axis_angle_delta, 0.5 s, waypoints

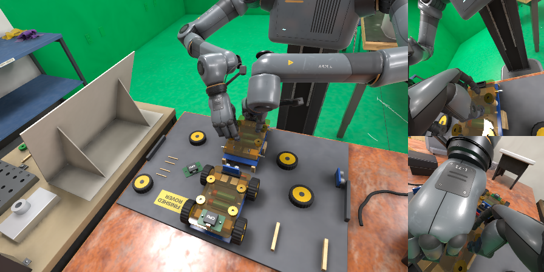R 527 -82 90, -15 26 -95, 92 40 -4, 15, tips 17 25 124, 25 68 125, 6 44 75, -13 40 67. L 465 -36 98, -3 -2 -100, 81 59 -4, 15, tips 17 -25 123, 25 -68 125, 6 -44 75, -13 -40 66. Camera 992 161 595, -56 -45 -69, -53 84 -12

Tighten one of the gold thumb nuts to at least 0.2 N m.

right position: -0.1 -0.1 2.6; gripper: 1.9; thumb: 0.0 -0.2 0.0; index: 0.0 0.3 0.0; middle: 0.0 0.0 0.0; ring: 0.0 0.0 0.0
left position: 2.6 13.2 1.9; rotation: 0.02 -0.05 -1.00 7.1; gripper: 4.5; thumb: 0.0 2.0 0.0; index: 0.2 -2.0 0.0; middle: 0.0 0.0 0.0; ring: 0.0 0.0 0.0
